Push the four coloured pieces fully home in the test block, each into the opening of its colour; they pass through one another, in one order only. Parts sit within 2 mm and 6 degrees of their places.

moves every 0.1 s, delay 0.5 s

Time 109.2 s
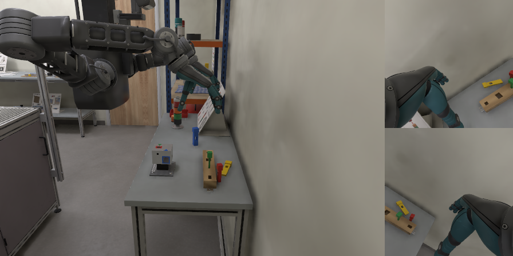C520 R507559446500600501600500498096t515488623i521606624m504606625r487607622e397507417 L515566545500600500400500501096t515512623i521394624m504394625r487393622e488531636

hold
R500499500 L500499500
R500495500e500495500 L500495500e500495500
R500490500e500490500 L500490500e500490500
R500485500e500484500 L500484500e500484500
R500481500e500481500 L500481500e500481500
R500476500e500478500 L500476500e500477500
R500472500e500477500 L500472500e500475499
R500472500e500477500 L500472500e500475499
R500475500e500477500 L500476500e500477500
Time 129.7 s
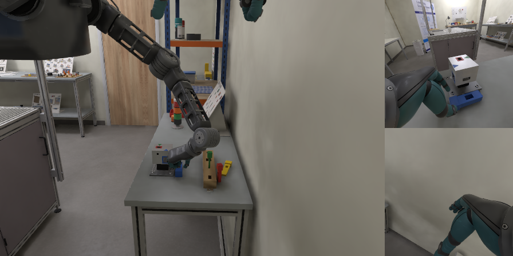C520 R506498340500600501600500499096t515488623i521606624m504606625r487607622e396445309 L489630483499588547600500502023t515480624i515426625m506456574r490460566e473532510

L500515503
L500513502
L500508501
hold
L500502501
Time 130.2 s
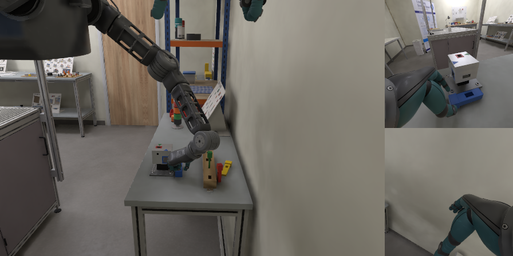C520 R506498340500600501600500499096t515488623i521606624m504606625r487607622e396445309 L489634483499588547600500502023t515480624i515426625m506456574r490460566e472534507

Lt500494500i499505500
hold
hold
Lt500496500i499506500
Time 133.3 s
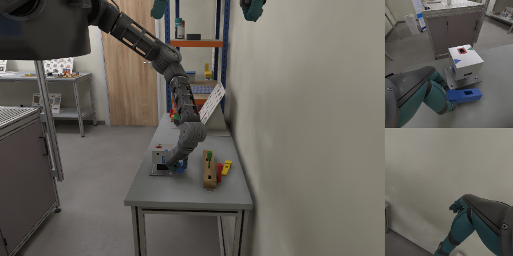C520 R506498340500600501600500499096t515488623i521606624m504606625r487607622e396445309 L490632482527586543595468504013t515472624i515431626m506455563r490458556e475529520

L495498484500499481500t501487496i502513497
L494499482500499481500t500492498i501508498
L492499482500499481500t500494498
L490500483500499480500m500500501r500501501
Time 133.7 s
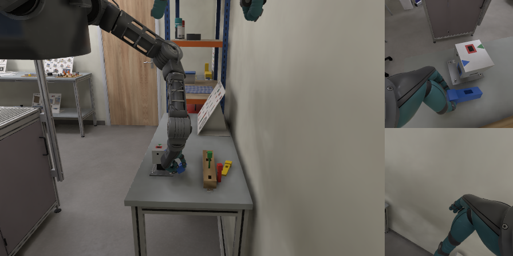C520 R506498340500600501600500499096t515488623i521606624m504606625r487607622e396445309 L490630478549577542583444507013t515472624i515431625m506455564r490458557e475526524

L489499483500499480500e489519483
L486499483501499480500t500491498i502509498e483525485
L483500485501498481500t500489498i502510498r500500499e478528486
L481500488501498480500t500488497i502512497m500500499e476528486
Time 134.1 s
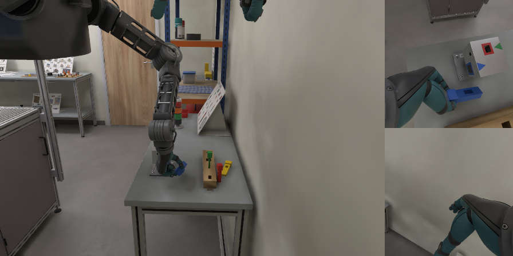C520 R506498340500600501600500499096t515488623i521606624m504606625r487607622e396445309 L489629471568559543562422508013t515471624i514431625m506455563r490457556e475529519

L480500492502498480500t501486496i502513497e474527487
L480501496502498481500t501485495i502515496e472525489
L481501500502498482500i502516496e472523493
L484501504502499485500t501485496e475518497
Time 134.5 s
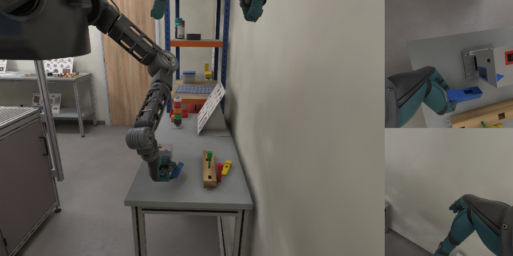C520 R506498340500600501600500499096t515488623i521606624m504606625r487607622e396445309 L484628464581538545539408507013t515471624i515431625m506455564r490458557e469537513

L488501506502499488500r499499500e481514499
L493500505501500493500e488507500
L497500502500500496500e495504501
hold
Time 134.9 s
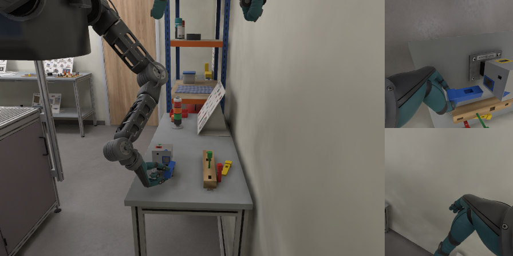C520 R506498339500600501600500499096t515488623i521606624m504606625r487607622e396445309 L477627462586514549513401505012t515471624i515431625m506455563r490457556e458547509

hold
hold
L501500501501498500500
L501501502502497500500e493503500
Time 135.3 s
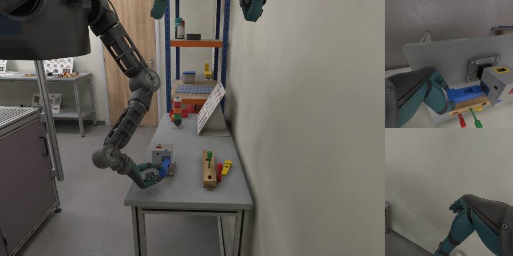C520 R506498339500600501600500499096t515488623i521606624m504606625r487607622e396445309 L473627464587503550502400504012t515471624i515431625m506455563r489457556e453551508

L500501502502496500500e490505501
L499501503501496500500
L501500502501496500500
L501500502501496500500
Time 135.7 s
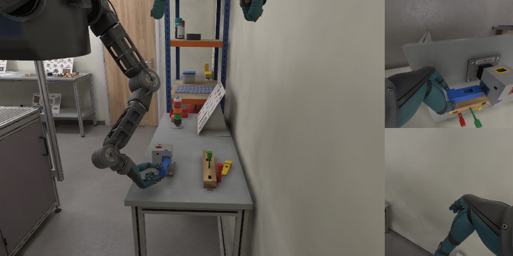C520 R506498340500600501600500499096t515488623i521606624m504606625r487607622e396445309 L473627464587503550501400504012t515471624i515431625m506455563r489457556e453551509

hold
hold
hold
L501500502500500499500
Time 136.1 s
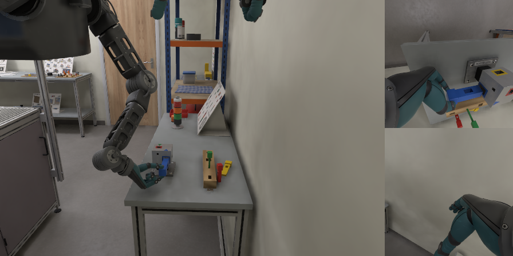C520 R506498340500600501600500499096t515488623i521606624m504606625r487607622e396445309 L473627465584502555501400502012t515471624i515431625m506455563r489457556e450553508

L501500504
L501500506
L500500506
L500500504
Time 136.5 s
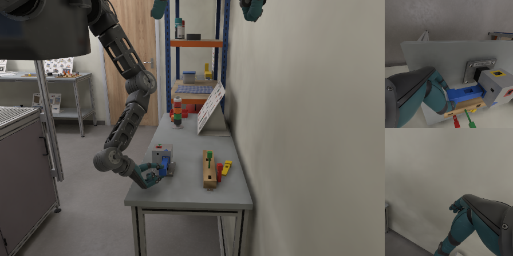C520 R506498340500600501600500499096t515488623i521606624m504606625r487607622e396445309 L473627466582501557501400501012t515471624i515431625m506455563r489457556e450553508

hold
hold
L500500508
L500500516
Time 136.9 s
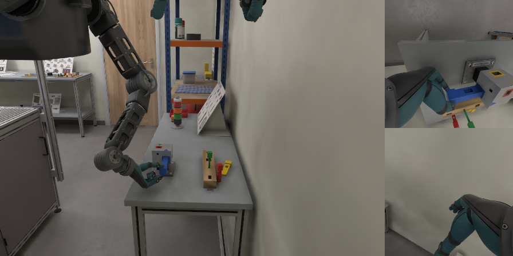C520 R506498340500600501600500499096t515488623i521606624m504606625r487607622e396445309 L473627467582501557500400501012t515471624i515431625m506455563r489457556e450553509

L501500523
L501499524
L501499524
L500500523
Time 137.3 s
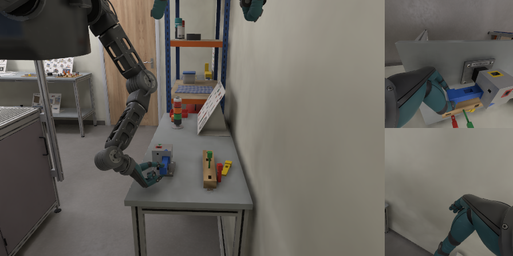C520 R506498339500600501600500499096t515488623i521606624m504606625r487607622e396445309 L473627468582501557500400501012t515471624i515431625m506455563r489457556e450553511

L501500520t500485495
L500500516
L501500513
L500500509
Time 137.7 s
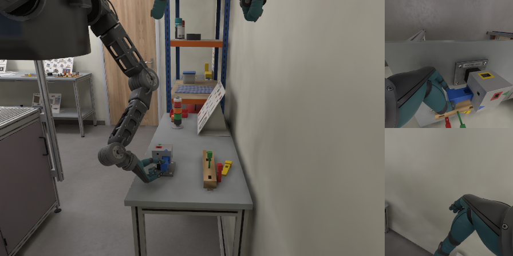C520 R506498339500600501600500499096t515488623i521606624m504606625r487607622e396445309 L473627477582501557500400501012t515471624i515431625m506455563r489457556e451552517

hold
L500500502
hold
hold
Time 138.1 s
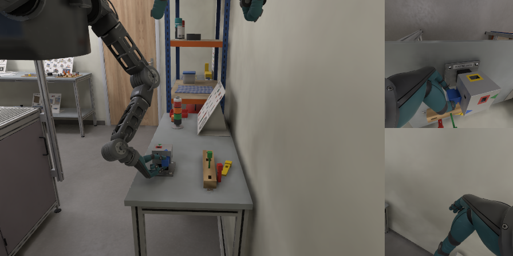C520 R506498340500600501600500499096t515488623i521606624m504606625r487607622e396445309 L473627485582501557500400501012t515470624i515431625m506455563r489457556e451550524

L500500501500500500500t500493498i501508498
Lt501500500i500501500
L500500500t500502500i500498500
Lt500504500i500496500
L500500499t500511500i500491500m500501503r500501502
L501500497i501491500m500500506r500501505
L503498490499499500500t501508500i501496500m500500506
L506496485497497500500i501501500m500500506r501501505
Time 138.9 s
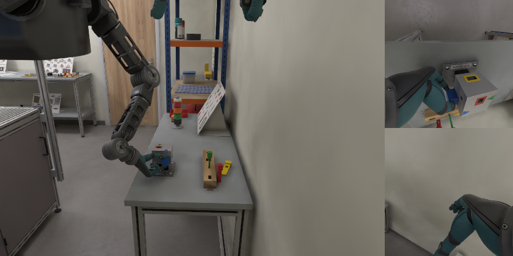C520 R506498339500600501600500499096t515488623i521606624m504606625r487607622e396445309 L473627486582501557500400502013t514471624i514430625m506455563r489457556e451549525

L509495485493493499500m500500505r501501505
L512495490489490498500m500501504
L515494495486488498500m500500503r500501503
L517493499485487498500
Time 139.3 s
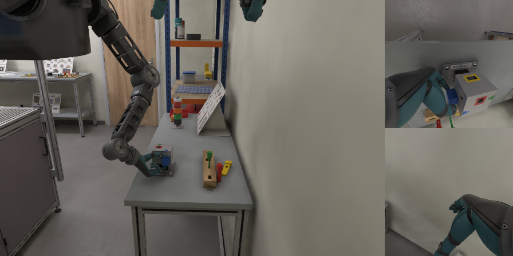C520 R506498340500600501600500499096t515488623i521606624m504606625r487607622e396445309 L474627485582501557500400501028t514481624i515421625m506456567r489458559e451550524

L519493503485487498500r500501501
L519494506485487498500
L519494510485487498500
L520494513485487498500
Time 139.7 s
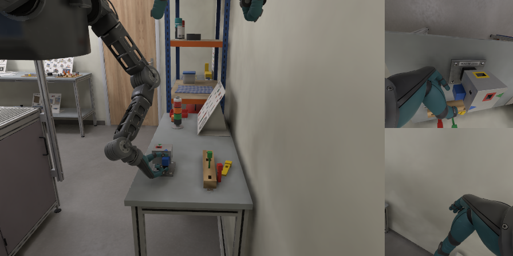C520 R506498339500600501600500499096t515488623i521606624m504606625r487607622e396445309 L477626480576506565497401512028t515483624i515423625m506457573r490459565e452549524

L520494516485487498500
L521495518485487498500t500501501i500499500
L520495519485487498500
L520495520485487498500
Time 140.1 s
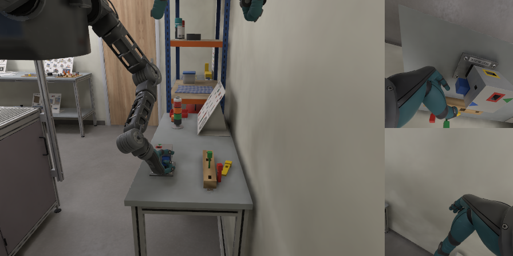C520 R506498339500600501600500499096t515488623i521606624m504606625r487607622e396445309 L483624482565517574491405529029t515483624i515423625m506456574r490460566e452547528

L520496522485486498500
L521496523485486498500
L521497523486487498500
L521497523485487498500
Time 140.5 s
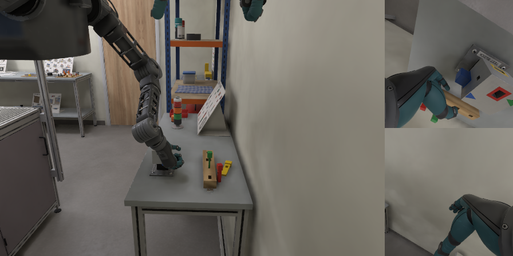C520 R506498340500600501600500499096t515488623i521606624m504606625r487607622e396445309 L491622488552531580481413546029t515484624i515423625m506456574r490460566e452544538

L521498522485487498500e496485520
L522498521485487498500t500501500
L524498520485487498500
L524499518485487498500
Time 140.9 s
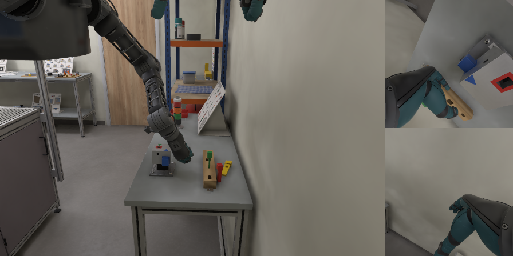C520 R506498340500600501600500499096t515488623i521606624m504606625r487607622e396445309 L499621498536548580467427559030t515484625i515422625m506456574r490460566e449538550

L524499517485486498500
L525500515485486498500
L526501513485487498500
L526502511485487498500
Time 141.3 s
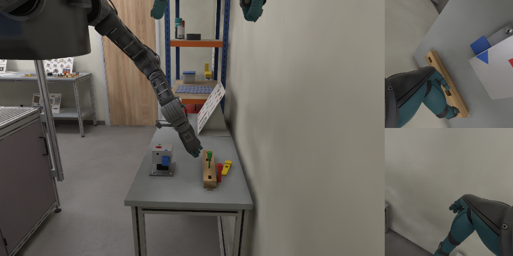C520 R506498340500600501600500499096t515488623i521606624m504606625r487607622e396445309 L506620506525561575455439565030t515484625i515422625m506456574r490460566e448533556

L526502508485487498500
L527503506485487498500
L527504504485487498500
L527505502485487498500
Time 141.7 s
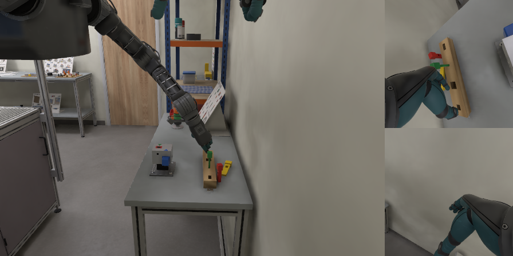C520 R506498340500600501600500499096t515488623i521606624m504606625r487607622e396445309 L515621512514575564440454566031t515485625i515422625m506456574r490460566e446530560

L526506501485487497500
L525508499485487497500
L523509497485486498500
L521510495486487498500
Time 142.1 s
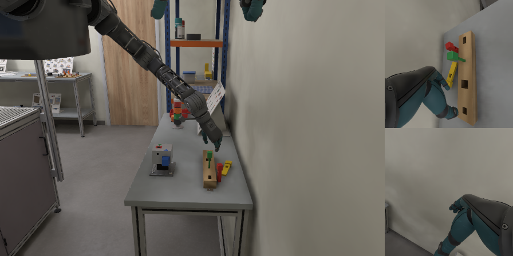C520 R506498340500600501600500499096t515488623i521606624m504606625r487607622e396445309 L527622516505588547426472561031t515485625i515422625m506456574r490460566e446530559

L517510494486487498500
L513511495487488498500
L509509495490491498500
L506507496493494498500
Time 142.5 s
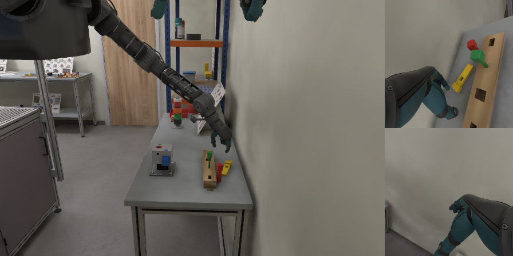C520 R506498340500600501600500499096t515488623i521606624m504606625r487607622e396445309 L537625515501596529415486550031t515485625i515422625m506456574r490460566e448533555

L503504497496496499500
hold
hold
hold
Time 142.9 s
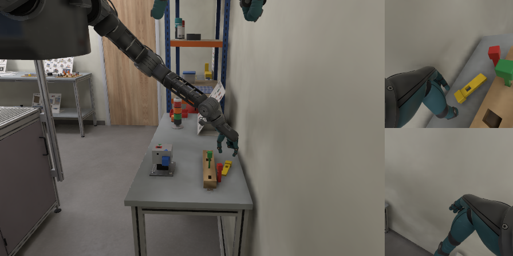C520 R506498340500600501600500499096t515488623i521606624m504606625r487607622e396445309 L543629513500599512408495538031t515485625i515422625m506456574r490460566e449536551

hold
L500506501
L499512501t500499500
L499516501500501500500t500494499i500505499m500500499
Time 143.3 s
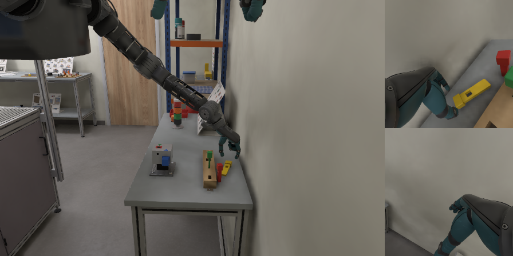C520 R506498340500600501600500499096t515488623i521606624m504606625r487607622e396445309 L545631511501600505405499532031t515485625i515422625m506456574r490460566e449538549

L499516501t500494500i499505500m500501500
L501515501t500496500i500503500
L500514500t501492499i501508499m500500498r500500498
L500508500t500497500i500503500m500499500r499500500
L500503500t500501500i499500500r500500501
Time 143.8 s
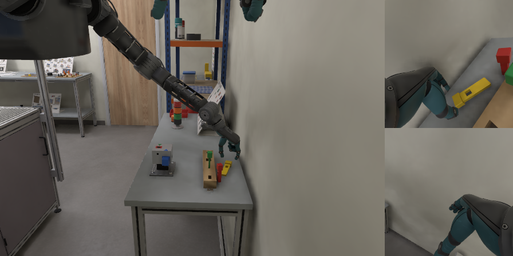C520 R506498340500600501600500499096t515488623i521606624m504606625r487607622e396445309 L544634511501600505405499532031t515485625i515422625m506456574r490460566e450539547

Li499497501m500500502r500500501
Lt500496500i500504500
Lt500495500i500505500
Lt500494500i500506500
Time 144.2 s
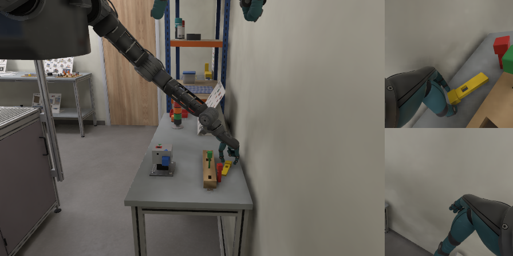C520 R506498340500600501600500499096t515488623i521606624m504606625r487607622e396445309 L544640512501600505406499533019t515477624i516429625m506457573r490460565e451540543

Lt500495500i500505500
Lt500496499m500500499
Lt501490497i502509497m500500497r500500498
Lt501485495i502515495r500500497
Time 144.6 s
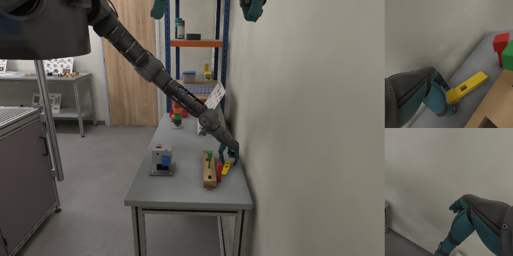C520 R506498340500600501600500499096t515488623i521606624m504606625r487607622e396445309 L544640512501600506406499533018t515477624i515430625m507457574r490460566e451540543

Li502515495m500500497
Lt501484496i502515496m500500497r500500497
Lm500500497r500500497
Lm500500497
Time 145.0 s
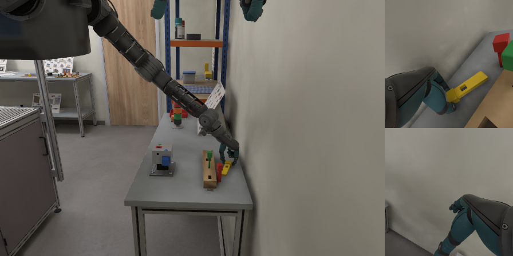C520 R506498340500600501600500499096t515488623i521606624m504606625r487607622e396445309 L544640512501600506406499533014t515474625i515432626m507457574r490460566e451540543

Lt501485496m500500497r500500497
hold
Lm500500497r500499497
L500495501500499500500
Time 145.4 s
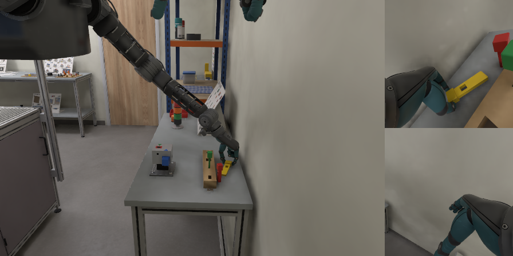C520 R506498340500600501600500499096t515488623i521606624m504606625r487607622e396445309 L544640512501600506406499533013t515473624i515433625m507456570r490460562e451540543

L500488502500496500500m500500497r500499498e496497510
L497480506499492500500
L492475509499486499500
L484473513499482499500m500499499r500499499
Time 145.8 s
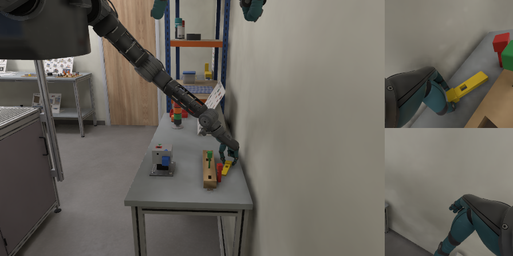C520 R506498340500600501600500499096t515488623i521606624m504606625r487607622e396445309 L544640512501600506406499533013t515473624i515433625m507456567r490460559e451540543

L476475513499480499500
L468479513499480499500
L461483512499479499500
L455488512499479499500
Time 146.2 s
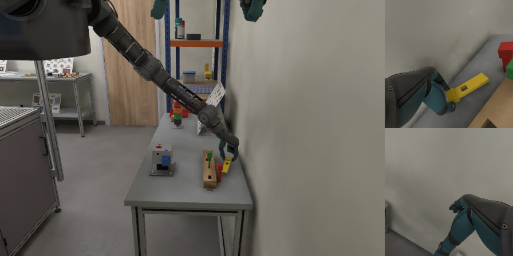C520 R506498340500600501600500499096t515488623i521606624m504606625r487607622e396445309 L544635513501600505403500526013t515473624i515433625m507456563r490459557e449540547

L451492512499479500500e462497516
L447496512499480500500
L445498512499480499500
L442501511498480499500
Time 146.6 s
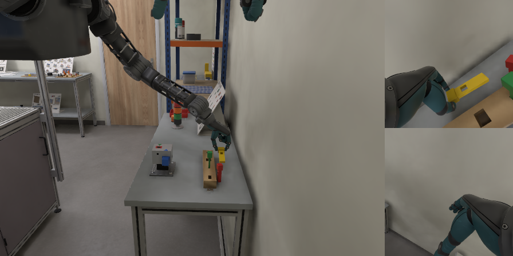C520 R506498340500600501600500499096t515488623i521606624m504606625r487607622e396445309 L533625518502600504400502499013t515473624i515433625m507455563r490458556e436541555

L441503512499480500500
L442503511499480500500e466491508
L442504510499480500500e468490507
L442504509499481499500e468490505
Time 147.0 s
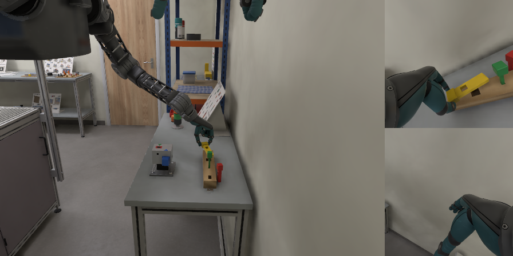C520 R506498340500600501600500499096t515488623i521606624m504606625r487607622e396445309 L513622523502600503405503470013t515473624i515433625m507455563r490458556e420540561

L440504507499481500500e467491502
L440504505499481500500e467492500
L441504503499480500500e468493497
L441504499499480499500
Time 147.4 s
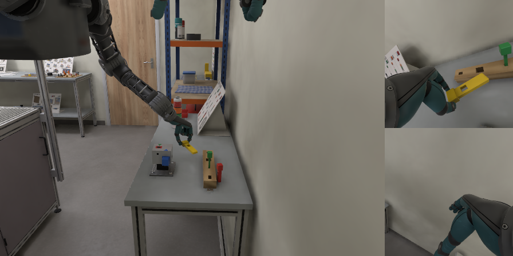C520 R506498340500600501600500499096t515488623i521606624m504606625r487607622e396445309 L487622527503600502418504442013t515473624i515433625m507455563r490458556e401536565

L442502494499480499500
L445503488499480500500
L449503482499479500500t502485496r500499500e470506478
L456503474499479499500e473512472
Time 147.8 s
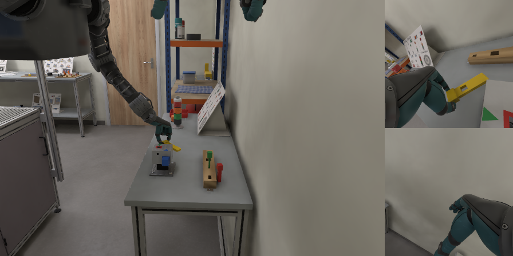C520 R506498340500600501600500499096t515488623i521606624m504606625r487607622e396445309 L466624529503600501434503425013t515473624i515433625m507455563r490458556e391534566

L464502466499480499500e475516465
L475502460499480500500e480523457
L487503455499481500500e487526451
L497503458500484499500e495526453
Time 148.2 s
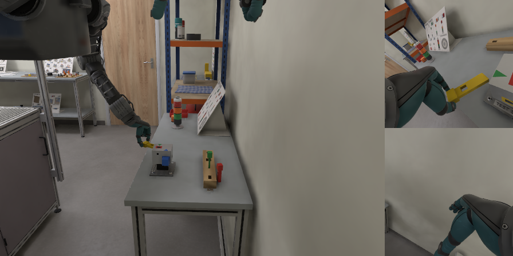C520 R506498340500600501600500499096t515488623i521606624m504606625r487607622e396445309 L443625526504600501457503410013t515473624i515433625m507455563r490458556e378532561

L504502466500488499500
L505501479500493500500
L504500491
L501500498500499500500
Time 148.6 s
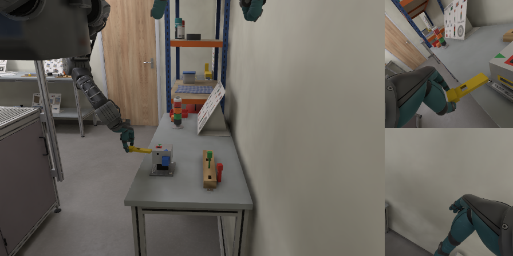C520 R506498340500600501600500499096t515488623i521606624m504606625r487607622e396445309 L430626509505600501488501401013t515473624i515433625m507455563r490457556e367541543

hold
hold
L504501501
L509501502500500499500
